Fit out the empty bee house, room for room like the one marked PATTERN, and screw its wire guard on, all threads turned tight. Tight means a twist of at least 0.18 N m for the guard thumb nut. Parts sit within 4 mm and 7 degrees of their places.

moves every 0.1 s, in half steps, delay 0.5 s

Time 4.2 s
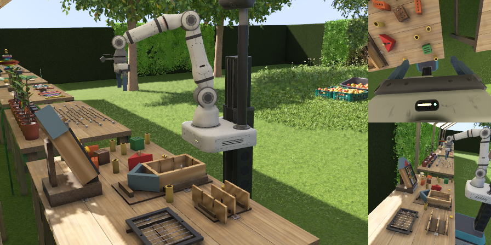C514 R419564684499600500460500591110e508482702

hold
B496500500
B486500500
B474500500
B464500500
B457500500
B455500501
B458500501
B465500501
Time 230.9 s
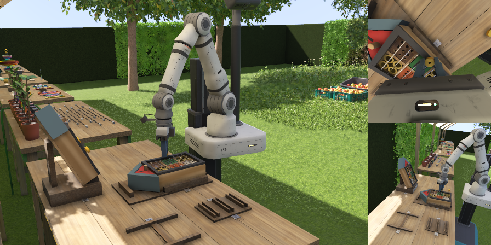C514 R477623592499600500534501594023e515489630

R500500500498616502500
R500500500498616502500
R500500500500606502500
R500500500500568500500
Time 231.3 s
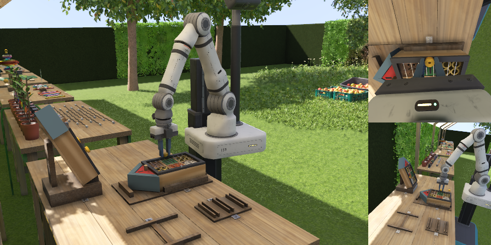C514 R477623592499600500596501527023e515489630

hold
hold
hold
R500500500500500500510
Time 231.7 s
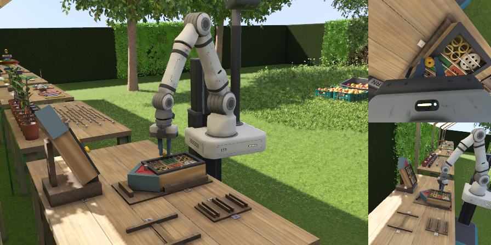C514 R477623592499600500590501457023e515489630

hold
hold
hold
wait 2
R500498500500474500500
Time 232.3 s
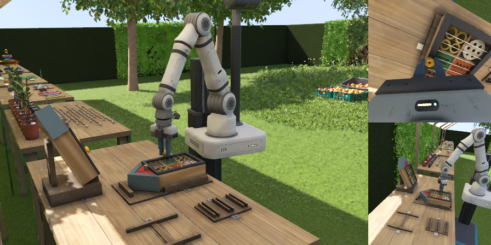C514 R477623592499600500584500446023e515489630

R500498500500430500500
R500500500500398500500
R500500500500388500500
R500500500500386500500
R500500500500384500500
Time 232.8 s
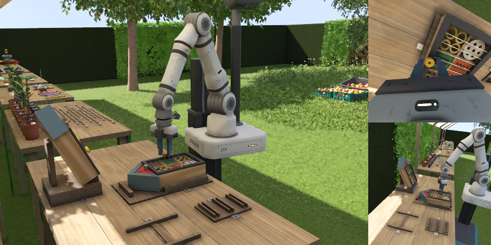C514 R477623592499600500588500453033e515489630

R500500500502384500500
R500500500502386500500
R500500500500386500500
R500500500500386500500
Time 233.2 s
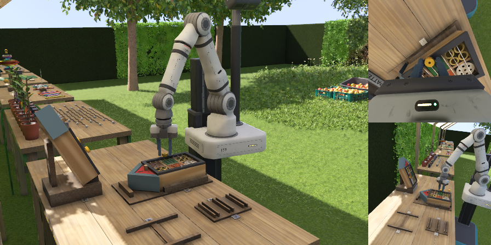C514 R477623592499600499598501519033e515489630

R500500502502386500500
R500500500502386500500
R500500500502386498500
R500498500500384498500
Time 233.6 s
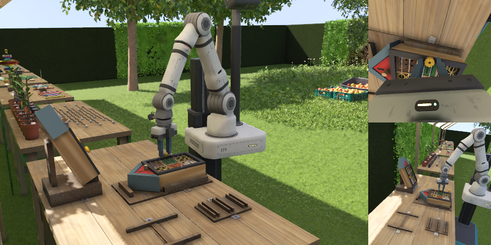C514 R477623592499600500551501586033e515489630

R500498500500384500500
R500500500500386500500
R500500500502386500500
R500500500502386500500
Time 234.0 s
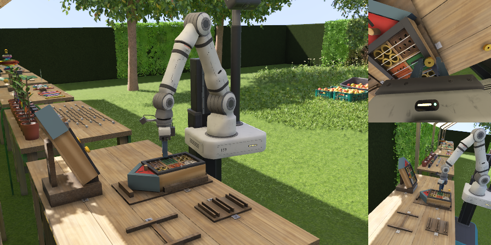C514 R477623592499600499470500595033e515489630

R500500500500386500500
R500500500500386500500
R500500500502386500500
R502500500502384500500
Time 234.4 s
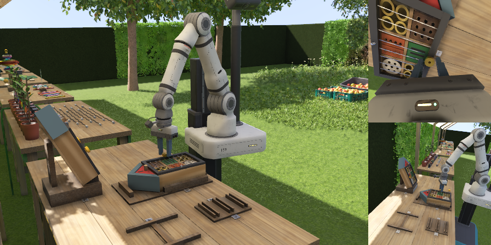C514 R477623592499600499408499540033e515489630

R500500500500384500500
R500500500500386500500
R500498500500386500500
R500498500502386500500
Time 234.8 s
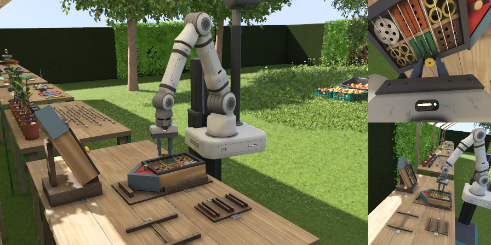C514 R477623592499600499409499458033e515489630

R500500500502410500467
R500500500500456500500
R500500500
R500500500500500500500
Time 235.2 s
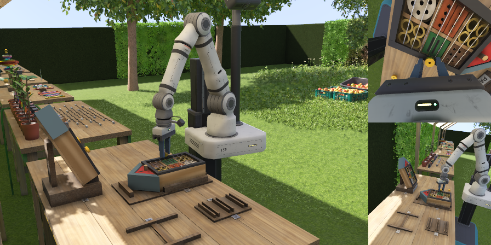C514 R477623592499600499471499404033e515489631

hold
hold
hold
hold
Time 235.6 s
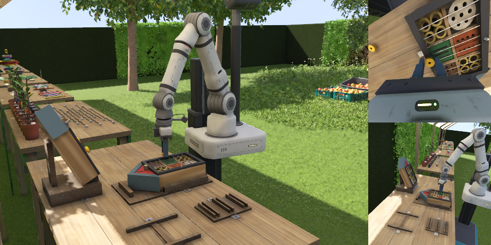C514 R477623592499600499522500402024e515489630

R500500500500546500500
R500500500500594500500
R500500500498612500500
R500500502498614500500
R500500502498614500500
R500500502498614500500
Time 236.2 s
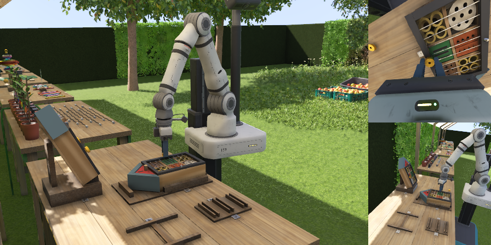C514 R477623592499600500510500400023e515489630

R500500502500616502500
R500500502500616502500
R500500502500614502500
R500500502498614502500
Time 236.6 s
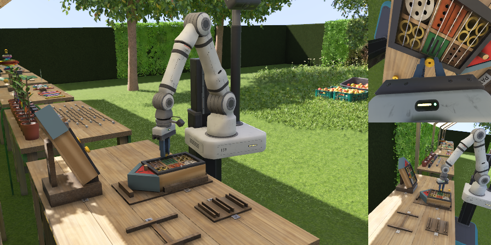C514 R477623592499600500425499433023e515489630

R502500502498614502500
R502500502500616500500
R502500502500616500500
R502500502500614500500
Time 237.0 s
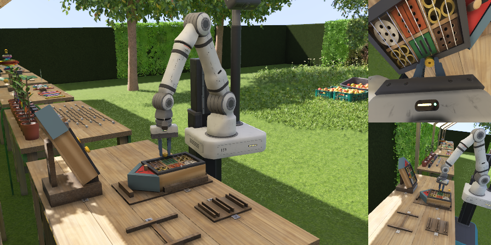C514 R477623592499600500400499501023e515489630

R502500502500614500500
R502500502498614500500
R502500502498614500500
R502500500498614500500
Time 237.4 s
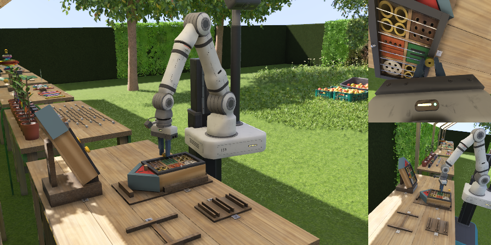C514 R477623592499600500443500582023e515489630

R502500500498616500500
R502500500498616500500
R502500500498614502500
R502500500498614502500
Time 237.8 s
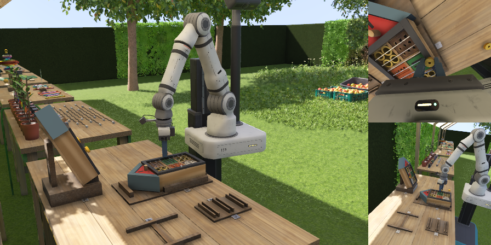C514 R477623592499600500513500599023e515489630

R502500500498614502500
R502500500498614502500
R500500500500616502500
R500500500500608500500
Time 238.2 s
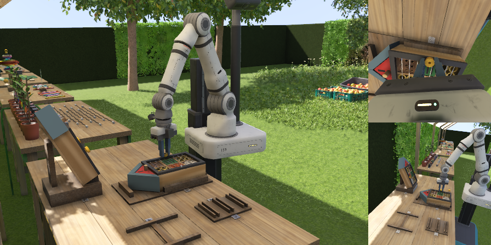C514 R477623592499600500583501556023e515489630

R500500500500568500500
hold
hold
hold
